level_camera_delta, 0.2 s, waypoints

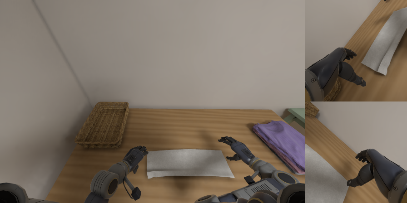R 431 620 262, -13 88 45, -23 -47 85, 83, tips 15 -3 124, 21 96 125, 4 96 125, -13 96 122, -27 95 107. L -65 614 192, 11 98 17, -52 21 -83, 93, tips 15 7 124, 21 -101 125, 4 -101 125, -13 -101 122, -28 -101 104. Base. Head 0 42. Camera 1542, 0 67 74, 100 0 0

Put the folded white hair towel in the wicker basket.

R500500500500500500499t500500500m500500500r500500500l500502500 L498504508501508499499t500500500i500501500m500500500r500500500l500500500 B500500500 E500501
